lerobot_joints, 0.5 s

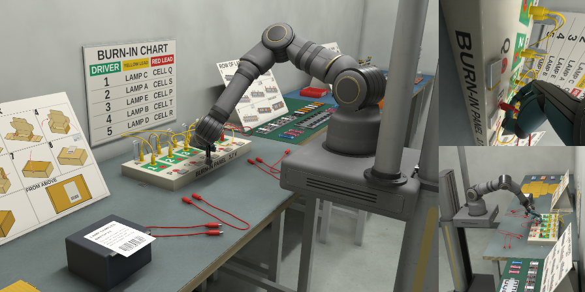R joints 15 65 45 107 60 -87 -103, 502 11 54, -2 -81 -58, 100 -1 -2, 2, tips 13 28 90, 15 48 92, 5 38 52. Torso joints 585. Base. Camera -213 1069 499, 51 -80 -32, -84 -54 2
{"j1.pos": 15.3, "j2.pos": 64.7, "j3.pos": 44.9, "j4.pos": 106.7, "j5.pos": 60.1, "j6.pos": -87.1, "j7.pos": -103.4, "grip.pos": 2, "thumb_x.pos": 13.5, "thumb_y.pos": 28.4, "thumb_z.pos": 90.1, "index_x.pos": 15.2, "index_y.pos": 48.1, "index_z.pos": 92.1, "middle_x.pos": 5.2, "middle_y.pos": 37.7, "middle_z.pos": 52.3, "t1.pos": 585.3, "forward.pos": 0.0, "left.pos": 0.0, "turn_left.pos": 0.0}

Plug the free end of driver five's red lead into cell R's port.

{"j1.pos": 16.0, "j2.pos": 65.5, "j3.pos": 45.4, "j4.pos": 106.8, "j5.pos": 59.7, "j6.pos": -87.3, "j7.pos": -103.8, "grip.pos": 0, "thumb_x.pos": 18.2, "thumb_y.pos": 47.9, "thumb_z.pos": 79.0, "index_x.pos": 20.3, "index_y.pos": 28.8, "index_z.pos": 77.8, "middle_x.pos": 5.2, "middle_y.pos": 37.7, "middle_z.pos": 52.3, "t1.pos": 584.5, "forward.pos": 0.2, "left.pos": 0.0, "turn_left.pos": 0.0}
